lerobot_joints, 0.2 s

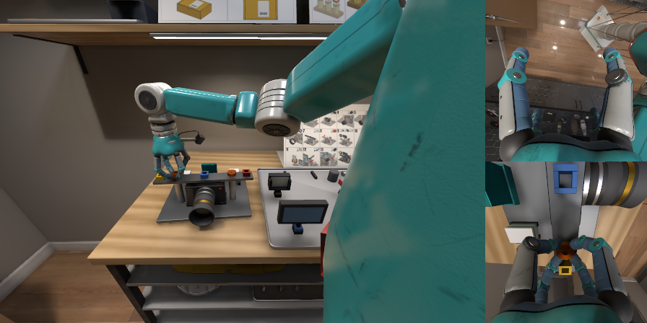R joints 45 33 -32 72 50 -98 -58, 532 -298 123, 0 -1 -100, 8 100 -1, 20, tips 0 -18 120, 17 0 120, 0 16 120, -17 0 120. L joints 157 90 -122 91 -52 116 -63, 324 425 627, 0 0 -100, 0 -100 0, 126, tips 0 73 123, 73 0 123, 0 -73 123, -73 0 123. Torso joints 663. Base. Head -55 28. Camera 128 -75 386, 51 -72 -47, -82 -57 0
{"right_j1.pos": 44.9, "right_j2.pos": 33.4, "right_j3.pos": -32.1, "right_j4.pos": 71.8, "right_j5.pos": 49.5, "right_j6.pos": -97.7, "right_j7.pos": -58.0, "right_grip.pos": 16, "right_thumb_x.pos": 0.0, "right_thumb_y.pos": -17.7, "right_thumb_z.pos": 120.4, "right_index_x.pos": 16.7, "right_index_y.pos": 0.0, "right_index_z.pos": 120.2, "right_middle_x.pos": 0.0, "right_middle_y.pos": 16.0, "right_middle_z.pos": 120.2, "right_ring_x.pos": -17.1, "right_ring_y.pos": 0.0, "right_ring_z.pos": 120.3, "left_j1.pos": 156.7, "left_j2.pos": 89.9, "left_j3.pos": -121.8, "left_j4.pos": 90.7, "left_j5.pos": -52.5, "left_j6.pos": 115.5, "left_j7.pos": -62.9, "left_grip.pos": 100, "left_thumb_x.pos": 0.0, "left_thumb_y.pos": 72.7, "left_thumb_z.pos": 123.1, "left_index_x.pos": 72.8, "left_index_y.pos": 0.0, "left_index_z.pos": 123.1, "left_middle_x.pos": 0.0, "left_middle_y.pos": -72.8, "left_middle_z.pos": 123.1, "left_ring_x.pos": -72.8, "left_ring_y.pos": 0.0, "left_ring_z.pos": 123.1, "t1.pos": 663.2, "forward.pos": 0.0, "left.pos": 0.0, "turn_left.pos": 0.0, "pan.pos": -55.0, "tilt.pos": 28.1}

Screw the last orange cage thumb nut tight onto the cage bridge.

{"right_j1.pos": 43.8, "right_j2.pos": 30.7, "right_j3.pos": -27.2, "right_j4.pos": 70.8, "right_j5.pos": 45.2, "right_j6.pos": -99.9, "right_j7.pos": -32.2, "right_grip.pos": 4, "right_thumb_x.pos": 0.0, "right_thumb_y.pos": -5.2, "right_thumb_z.pos": 113.8, "right_index_x.pos": -1.2, "right_index_y.pos": 0.0, "right_index_z.pos": 110.3, "right_middle_x.pos": 0.0, "right_middle_y.pos": -2.8, "right_middle_z.pos": 108.5, "right_ring_x.pos": 2.5, "right_ring_y.pos": 0.0, "right_ring_z.pos": 109.5, "left_j1.pos": 156.7, "left_j2.pos": 89.8, "left_j3.pos": -121.8, "left_j4.pos": 90.7, "left_j5.pos": -52.5, "left_j6.pos": 115.5, "left_j7.pos": -62.8, "left_grip.pos": 100, "left_thumb_x.pos": 0.0, "left_thumb_y.pos": 72.7, "left_thumb_z.pos": 123.1, "left_index_x.pos": 72.8, "left_index_y.pos": 0.0, "left_index_z.pos": 123.1, "left_middle_x.pos": 0.0, "left_middle_y.pos": -72.8, "left_middle_z.pos": 123.1, "left_ring_x.pos": -72.8, "left_ring_y.pos": 0.0, "left_ring_z.pos": 123.1, "t1.pos": 663.2, "forward.pos": 0.2, "left.pos": -0.1, "turn_left.pos": 0.0, "pan.pos": -55.0, "tilt.pos": 28.1}
